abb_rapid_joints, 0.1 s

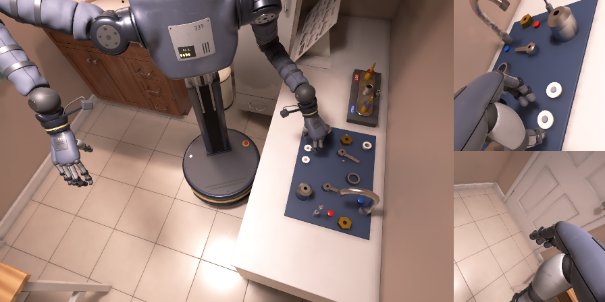R joints 22 122 -52 138 51 -23 61, 351 -409 323, 0 0 -100, 100 0 0, 96, tips 15 -12 123, 21 106 124, 4 106 125, -13 107 122, -28 104 102. L joints -33 13 18 120 14 -54 8, 321 379 66, -1 3 -100, -97 -26 0, 42, tips 15 -18 125, 24 -76 126, 6 -76 125, -10 -41 66, -21 -39 59. Torso joints 834. Base. Camera 800 0 1011, -49 3 -87, 21 97 -8
T_ROB_R: MoveAbsJ [22.4,122.5,-52.0,137.8,51.4,-22.8,61.2], vmax, fine, tool0;
T_ROB_R: g_MoveTo 96.0;
T_ROB_R: Set_thumb [14.9,-12.1,123.1];
T_ROB_R: Set_index [21.1,105.7,124.2];
T_ROB_R: Set_middle [3.9,106.3,125.3];
T_ROB_R: Set_ring [-12.5,106.7,121.6];
T_ROB_R: Set_little [-28.2,104.4,102.2];
T_ROB_L: MoveAbsJ [-33.1,13.3,18.2,120.1,14.0,-54.2,8.1], vmax, fine, tool0;
T_ROB_L: g_MoveTo 42.3;
T_ROB_L: Set_thumb [15.1,-18.3,124.5];
T_ROB_L: Set_index [23.7,-75.6,125.6];
T_ROB_L: Set_middle [6.2,-75.7,125.2];
T_ROB_L: Set_ring [-9.8,-40.6,66.0];
T_ROB_L: Set_little [-21.2,-39.4,59.2];
Set_torso [833.8];
Set_base [0.0,0.0,0.0];

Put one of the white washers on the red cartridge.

T_ROB_R: Set_thumb [14.9,-12.0,123.1];
T_ROB_L: MoveAbsJ [-32.8,13.0,17.7,118.2,13.6,-52.2,7.8], vmax, fine, tool0;
T_ROB_L: g_MoveTo 42.6;
T_ROB_L: Set_thumb [15.2,-18.0,124.6];
T_ROB_L: Set_index [23.6,-75.4,125.5];
T_ROB_L: Set_middle [6.2,-75.6,125.2];
T_ROB_L: Set_ring [-9.8,-40.6,66.1];
T_ROB_L: Set_little [-21.0,-39.5,59.3];
